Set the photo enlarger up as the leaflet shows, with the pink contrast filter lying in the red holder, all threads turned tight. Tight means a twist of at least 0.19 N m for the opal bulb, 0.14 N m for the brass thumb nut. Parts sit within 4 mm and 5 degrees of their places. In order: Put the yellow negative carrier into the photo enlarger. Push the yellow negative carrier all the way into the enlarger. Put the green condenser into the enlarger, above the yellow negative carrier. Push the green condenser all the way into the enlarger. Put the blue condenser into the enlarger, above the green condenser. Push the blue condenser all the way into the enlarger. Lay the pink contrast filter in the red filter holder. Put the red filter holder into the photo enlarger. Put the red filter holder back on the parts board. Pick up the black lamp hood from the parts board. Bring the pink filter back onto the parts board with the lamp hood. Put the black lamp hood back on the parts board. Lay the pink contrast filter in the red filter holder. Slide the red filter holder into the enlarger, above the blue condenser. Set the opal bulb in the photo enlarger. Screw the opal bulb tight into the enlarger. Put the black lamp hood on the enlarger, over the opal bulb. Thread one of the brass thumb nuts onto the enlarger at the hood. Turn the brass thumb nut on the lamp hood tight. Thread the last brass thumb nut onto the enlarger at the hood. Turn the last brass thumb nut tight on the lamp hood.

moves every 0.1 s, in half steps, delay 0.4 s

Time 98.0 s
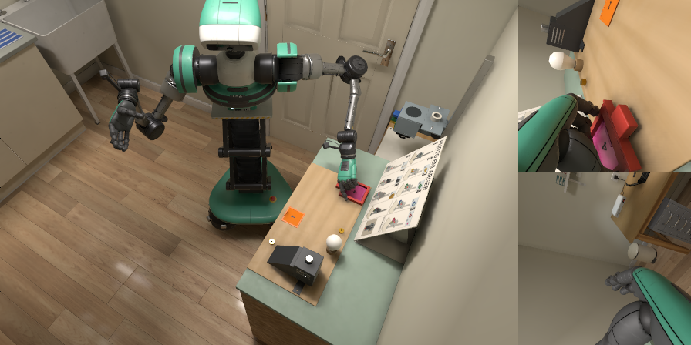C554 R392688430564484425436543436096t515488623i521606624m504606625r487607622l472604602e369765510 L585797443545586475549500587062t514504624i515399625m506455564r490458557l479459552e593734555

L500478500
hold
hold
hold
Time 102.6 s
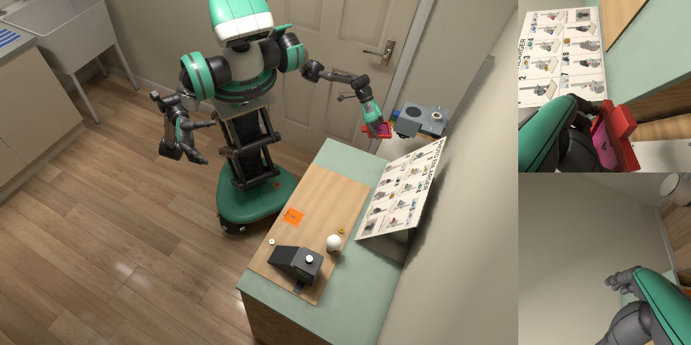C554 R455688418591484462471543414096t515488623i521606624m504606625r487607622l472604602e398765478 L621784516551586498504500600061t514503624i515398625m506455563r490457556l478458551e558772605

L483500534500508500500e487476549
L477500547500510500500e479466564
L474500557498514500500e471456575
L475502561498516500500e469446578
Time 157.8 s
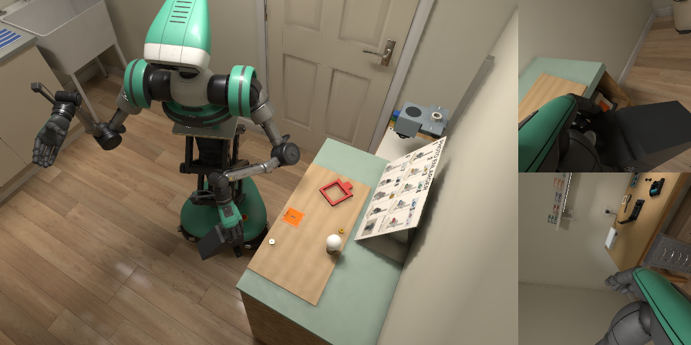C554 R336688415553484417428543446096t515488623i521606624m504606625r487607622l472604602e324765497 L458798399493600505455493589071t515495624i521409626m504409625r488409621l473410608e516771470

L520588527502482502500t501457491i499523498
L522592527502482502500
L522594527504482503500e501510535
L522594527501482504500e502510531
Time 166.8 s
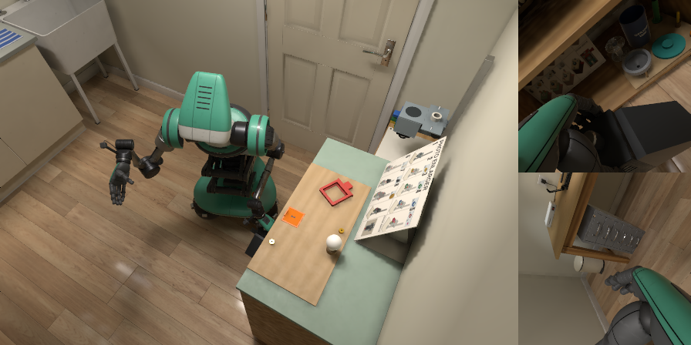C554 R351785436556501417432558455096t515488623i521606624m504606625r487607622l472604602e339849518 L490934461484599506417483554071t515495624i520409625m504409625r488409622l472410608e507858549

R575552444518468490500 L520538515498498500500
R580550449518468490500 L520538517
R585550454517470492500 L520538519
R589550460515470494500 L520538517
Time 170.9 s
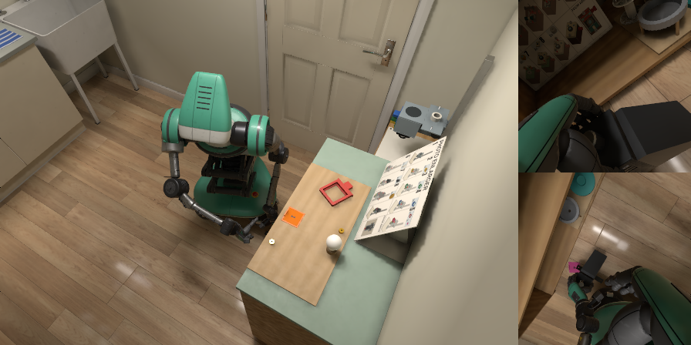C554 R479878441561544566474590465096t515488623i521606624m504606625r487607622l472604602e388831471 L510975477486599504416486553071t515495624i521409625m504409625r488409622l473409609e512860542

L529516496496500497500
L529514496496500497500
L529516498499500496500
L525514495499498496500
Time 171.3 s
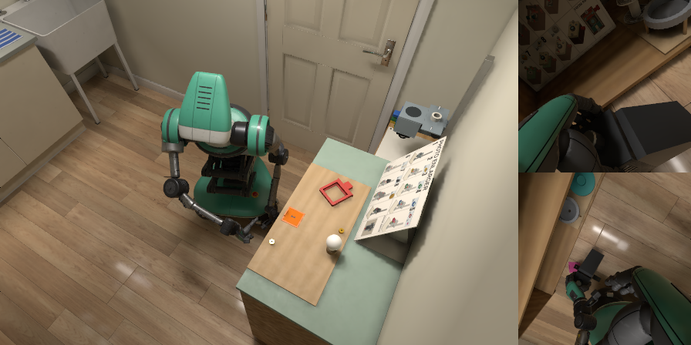C554 R479878441561544566474590465096t515488623i521606624m504606625r487607622l472604602e388831471 L515978476488599503416488552071t515495624i521409625m504409625r488409622l473410609e512861539

L519514497498498498500
L512512498
L506512499498500500500
L502512500
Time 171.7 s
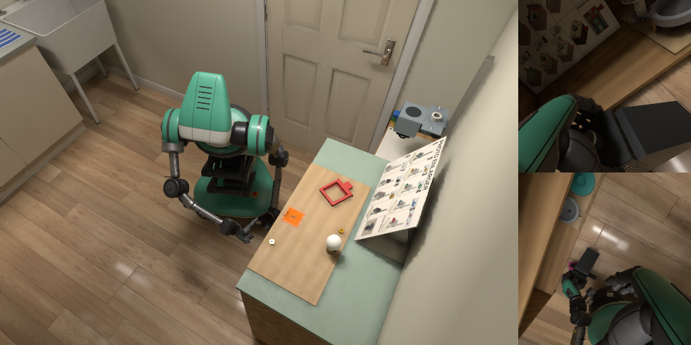C554 R479878441561544566474590465096t515488623i521606624m504606625r487607622l472604602e388831471 L521982475490600501415491553071t515495624i521409625m504409625r488409622l473410609e512862536

L500510500
L502508500
L500504498
L500502500
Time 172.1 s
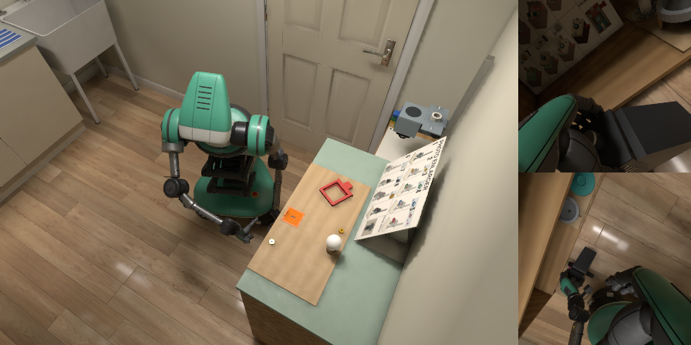C554 R479878441561544566474590465096t515488623i521606624m504606625r487607622l472604602e388831471 L523985475491600500415492552071t515495624i521409625m504409625r488409622l473410609e511863532

hold
hold
L500498500
hold
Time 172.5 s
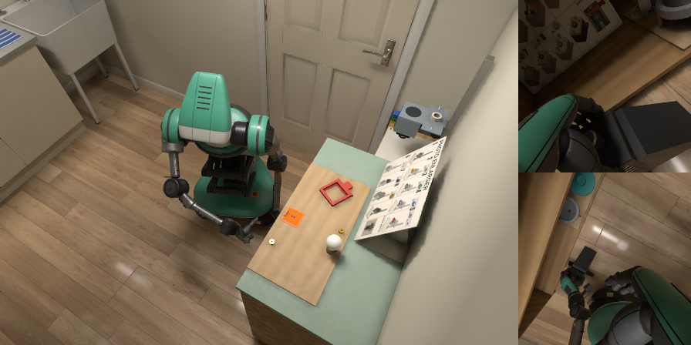C554 R479878441561544566474590465096t515488623i521606624m504606625r487607622l472604602e388831471 L523987475491600500415492552071t515495624i521409625m504409625r488409622l473410609e510864530

hold
L502500500
L502500502
L501500506498500500500
L503500510
L506500513
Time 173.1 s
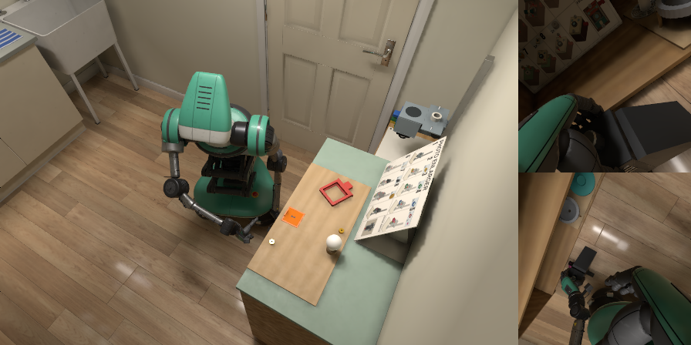C554 R479878441561544566474590465096t515488623i521606624m504606625r487607622l472604602e388831471 L523987475491600500415492552071t515495624i521409625m504409625r488409622l473410609e510864530

L506498513
L506498513
L505498511t502458492i499523499l500501500
hold
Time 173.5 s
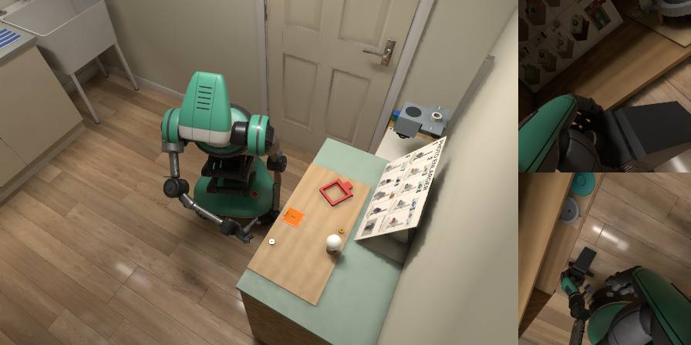C554 R479878441561544566474590465096t515488623i521606624m504606625r487607622l472604602e388831471 L524988477491600500415493552071t515495624i521409625m504409625r488409622l473410609e510864531

hold
Ll500503501
hold
B499500500
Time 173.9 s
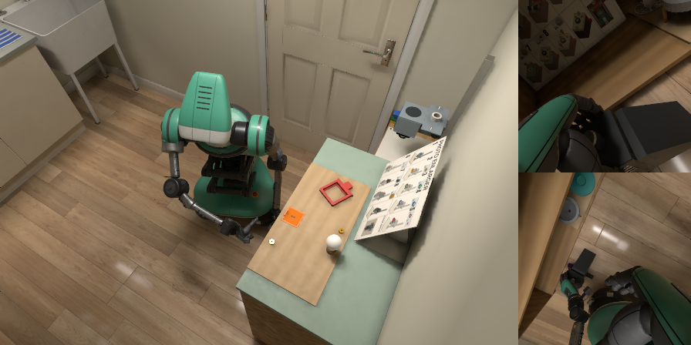C554 R479878441561544566474590465096t515488623i521606624m504606625r487607622l472604602e388831471 L525988479491600500415493552071t515495624i521409625m504409625r488409622l473409608e510863532

B491502500
B477506500
B461511500
B450513501
B448514501
L500498500498500500500 B453512500
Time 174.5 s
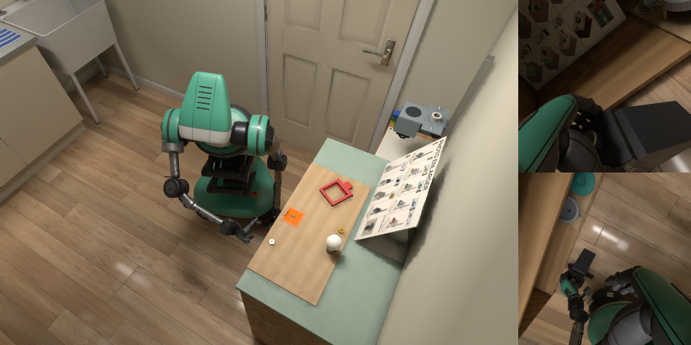C554 R479878442561543566474590465096t515488623i521606624m504606625r487607622l472604602e389831475 L525988480492600500415493552071t516495624i521409625m504409625r488409622l473410609e512864536

B465509500
B482505500
hold
hold
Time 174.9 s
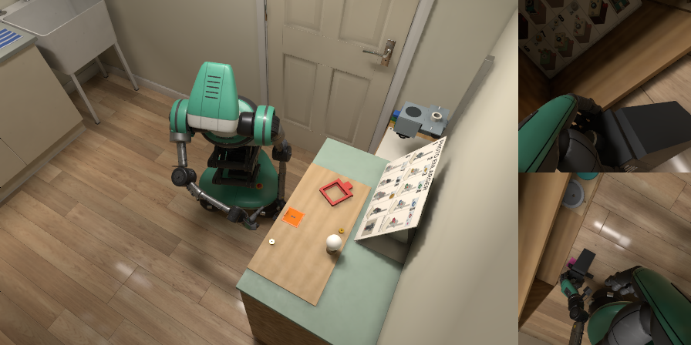C554 R488877462561544566474590465096t515488623i521606624m504606625r487607622l472604602e398831494 L534987499491600499415493552071t516495624i521409625m504409625r488409622l473410609e520863555

L500498500
hold
hold
Lt500458492l500501500
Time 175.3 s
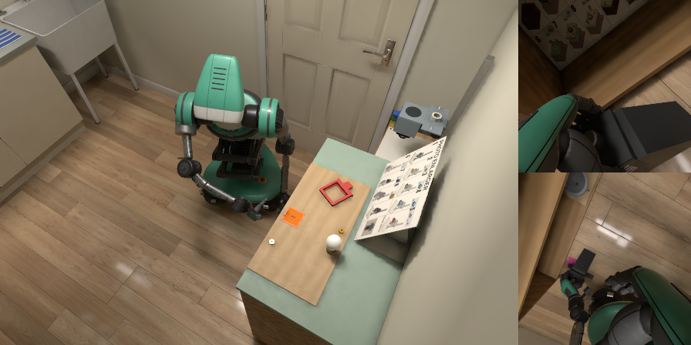C554 R491878468561544566474590465096t515488623i521606624m504606625r487607622l472604602e400831498 L537988506492600499415493552071t516495624i521409625m504409625r488409622l473410609e522864559

hold
hold
hold
B494502500
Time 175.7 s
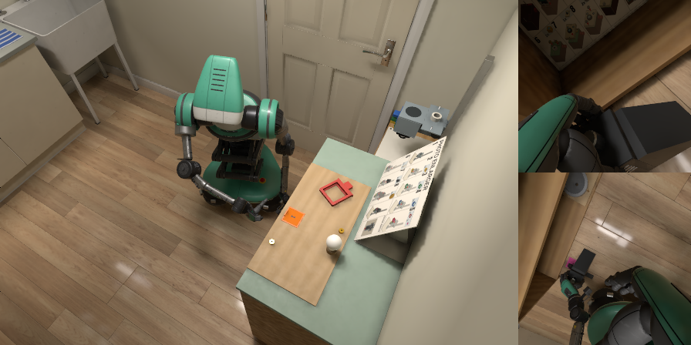C554 R491878468561544566474590465096t515488623i521606624m504606625r487607622l472604602e400831498 L537988506492600499415493552071t516495624i521409625m504409625r488409622l473410609e522863559

B481505500
B465510500
Ll499503501 B453513500
B449515500
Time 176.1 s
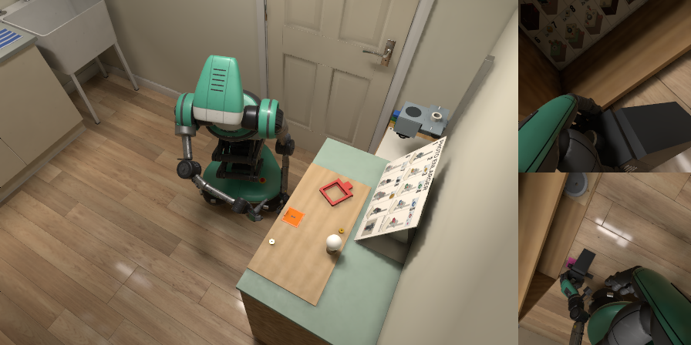C554 R491878468561544566474590465096t515488623i521606624m504606625r487607622l472604602e400831498 L537988506492600499415493552071t515495624i521409625m504409625r488409622l473410608e522864559

B453513500
B464510500
B480506500
hold
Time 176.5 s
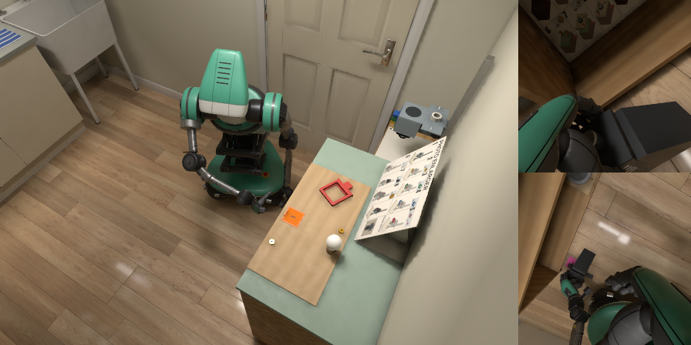C554 R499877484561544566474590465096t515488623i521606624m504606625r487607622l472604602e408831515 L544988522492600499415493552071t515495624i521409625m504409625r488409622l472410608e530863576

hold
hold
hold
hold
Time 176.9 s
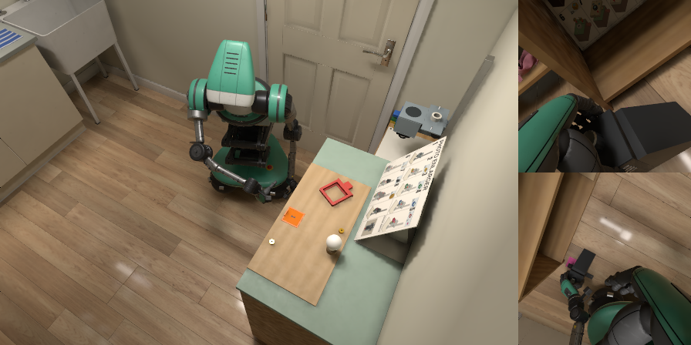C554 R503877494561544566474590465096t515488623i521606624m504606625r487607622l472604602e412831524 L549987532492600499415493552071t515495624i520409625m504409625r488409622l472410608e534863585

Lt499458492m501512500l501502500
hold
hold
hold
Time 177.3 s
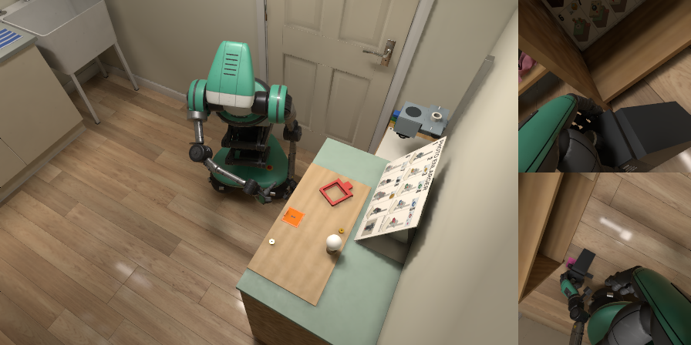C554 R503878493561544566474590465096t515488623i521606624m504606625r487607622l472604602e412831524 L549988531492600499415493552071t515495624i520409625m504409625r488409622l472410608e534864585

L498494500498500502500
L494492499
L488492502498500502500
L479492507497500504500e505496511
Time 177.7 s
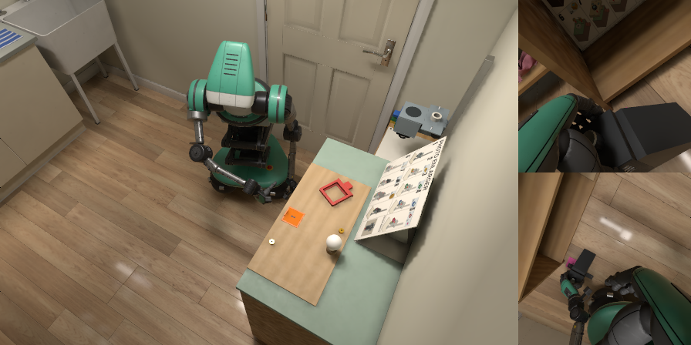C554 R503878493561544566474590465096t515488623i521606624m504606625r487607622l472604602e412831524 L549988531492600499415493552071t515495624i520409626m504409626r488409622l473410608e534864585

L470494514e507498511
L468496514e501498510
L465498517e494500511
L465496515e497498510
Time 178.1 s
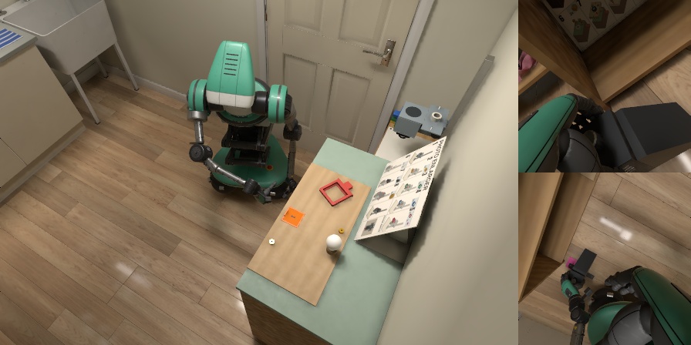C554 R503878493561544566474590465096t515488623i521606624m504606625r487607622l472604602e412831524 L546987532490600498415493552071t515495624i520409626m504409626r488409622l473410608e534863587

L469498516500500502500e499500506
L474500514e500500502
L480502511t501458492l499502501e498502500
L485502508e494504499
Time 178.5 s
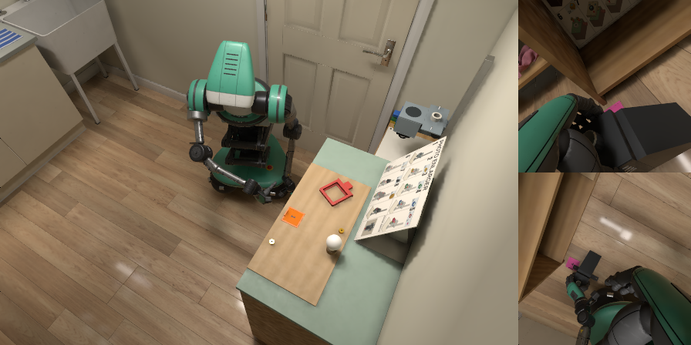C554 R503878493561544566474590465096t515488623i521606624m504606625r487607622l472604602e412831524 L539986535490599498415493552071t514495624i521409626m504409626r488409622l473410608e534862589

L489504507e494504497
L493504503e496504497
L498506500
L500506500
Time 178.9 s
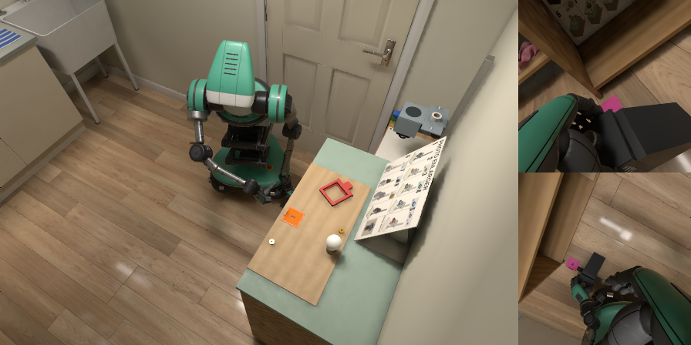C554 R503878493561544566474590465096t515488623i521606624m504606625r487607622l472604602e412831524 L535987537490599498415492552071t515495624i521409626m504409626r488409622l473409608e534862589

L500504500
L500504500
L500504500
L500502500
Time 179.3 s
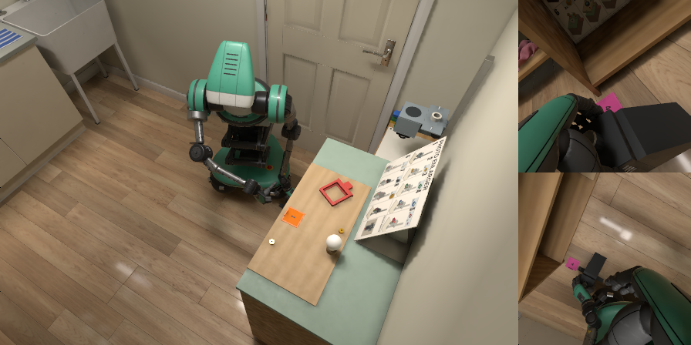C554 R503878493561544566474590465096t515488623i521606624m504606625r487607622l472604602e412831524 L534988538489599498415492552071t515495624i520409626m504409626r488409622l472409608e532863588

hold
hold
hold
L502500500
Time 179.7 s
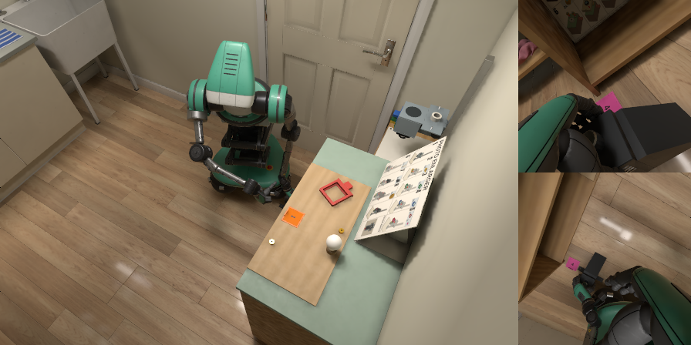C554 R503878493561544566474590465096t515488623i521606624m504606625r487607622l472604602e412831524 L534989538490599498415492552071t515495624i520409626m504409626r488409622l472409608e531864587

L504500499500498502500
L506498499
L507498497
L508498497
L509498495
L509498495498500502500
L507498493t502458492m500512499l500503501
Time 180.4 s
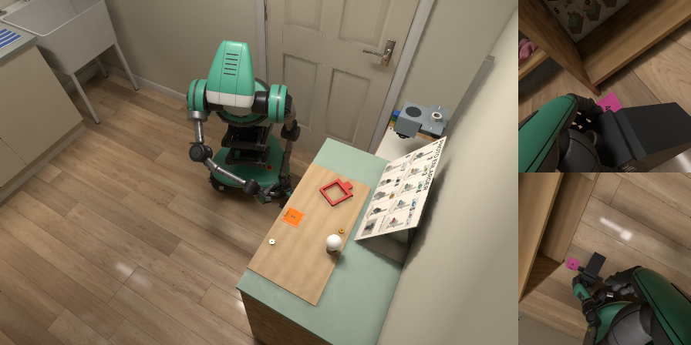C554 R503878493561544566474590465096t515488623i521606624m504606625r487607622l472604602e412831524 L535989537490599498415492551071t515495624i521409626m504409626r488409622l472409608e532864586

L509498493500498502500
L509498493
L509498495
L509498495
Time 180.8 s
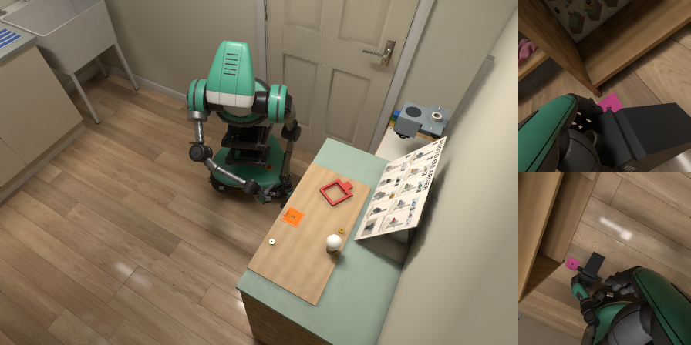C554 R503878493561544566474590465096t515488623i521606624m504606625r487607622l472604602e412831524 L536989537489599497415492551071t515495624i520409626m504409626r488409622l472409608e533864586

hold
L505500497
L505500497
hold
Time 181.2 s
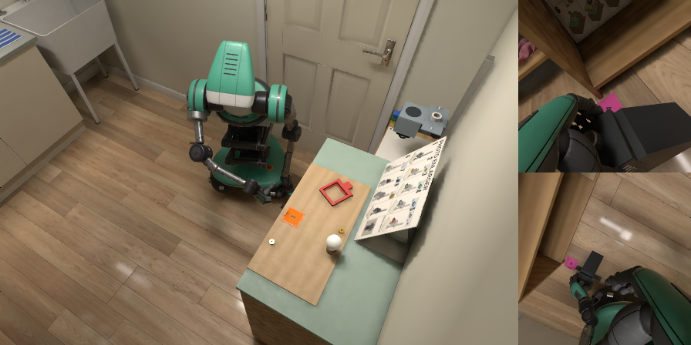C554 R503878493561544566474590465096t515488623i521606624m504606625r487607622l472604602e412831524 L538989536489599498414491551071t515495624i520409626m504409626r488409622l473410608e533863585

L504498499
hold
hold
hold
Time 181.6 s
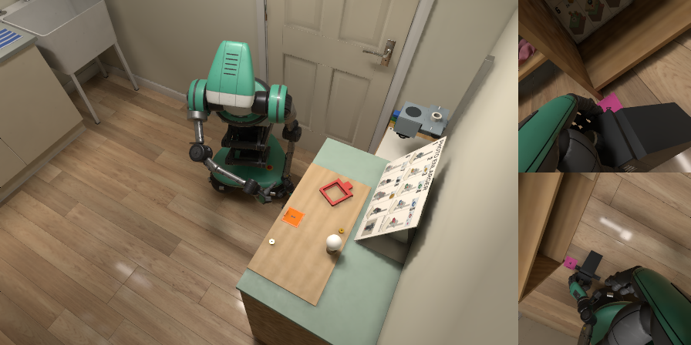C554 R503878493561544566474590465096t515488623i521606624m504606625r487607622l472604602e412831524 L539989535489599498414491551071t516495624i520410626m504409626r488410622l473410609e533864585

L504498499
hold
L502494498
L502492498
L500492500496500497500t500457492r501506501
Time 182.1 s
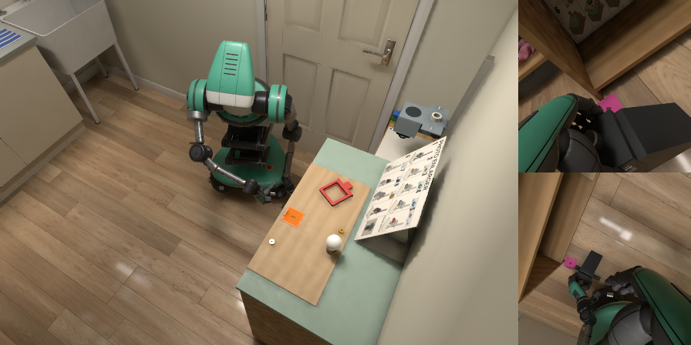C554 R503878493561544566474590465096t515488623i521606624m504606625r487607622l472604602e412831524 L539989535488599498414491551071t516495624i520410626m504410626r488410622l473410609e534863585

L498492502
L498490502497500495500
L498490502497500495500
L498490502495500495500r500504500
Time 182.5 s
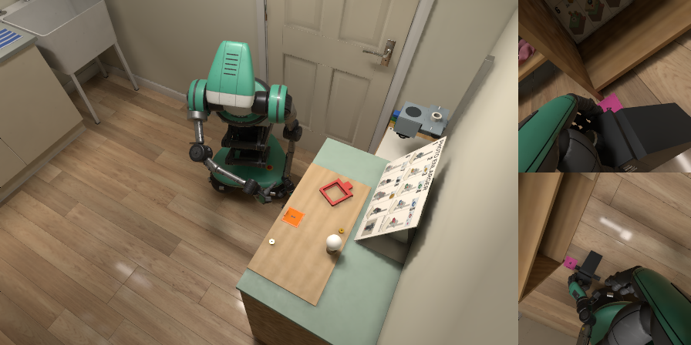C554 R503878493561544566474590465096t515488623i521606624m504606625r487607622l472604602e412831524 L539988535488599498414491551071t516495624i520410626m504410626r488410622l473410609e534863586

L498492502495500495500
L498492502497500495500
L498492500497500495500
L498490500497500495500
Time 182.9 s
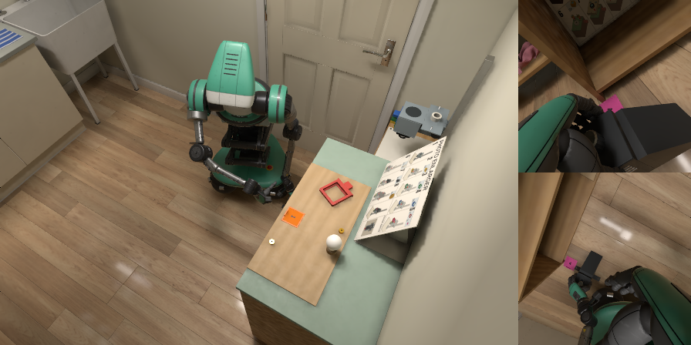C554 R503878493561544566474590465096t515488623i521606624m504606625r487607622l472604602e412831524 L539987535491599497414494551071t515495624i520410626m504410626r488410622l473410609e534863588

L498490500497500495500
L500492502497500495500
L500494500497500495500
L500494500497500495500
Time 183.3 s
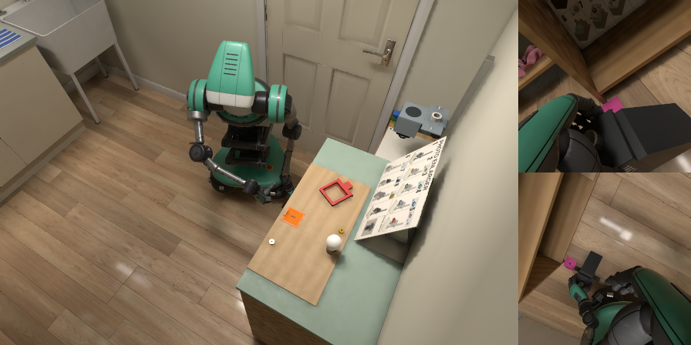C554 R503878493561544566474590465096t515488623i521606624m504606625r487607622l472604602e412831524 L538986535493600495414497551071t515495624i520410626m504410626r488410622l473410609e533863589

L500494500497500495500
L500494500t499457492r500505500l501502500
hold
L500496498498500498500
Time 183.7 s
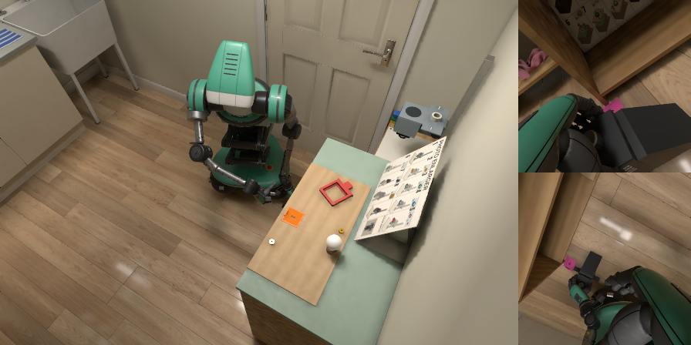C554 R503878493561544566474590465096t515488623i521606624m504606625r487607622l472604602e412831524 L538984535496600494414500551071t515496624i520410626m504410626r488410622l473410609e533862590

hold
hold
hold
L500496500
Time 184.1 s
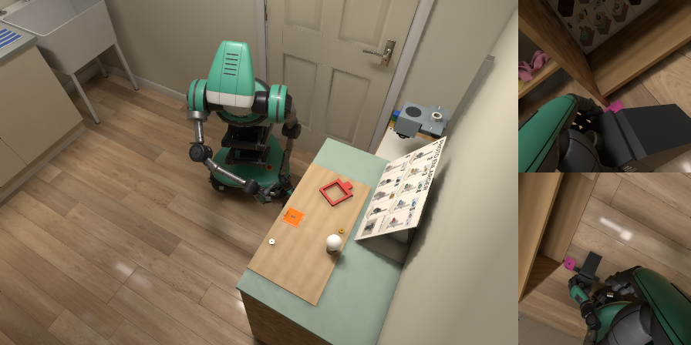C554 R503878493561544566474590465096t515488623i521606624m504606625r487607622l472604602e412831524 L538984535497600493414501551071t514496624i520410626m504410626r488410622l473410608e533862590

L500496500496500497500
L500494500497500495500t501457492l499502501
L500494500497500495500
L500494500497500495500
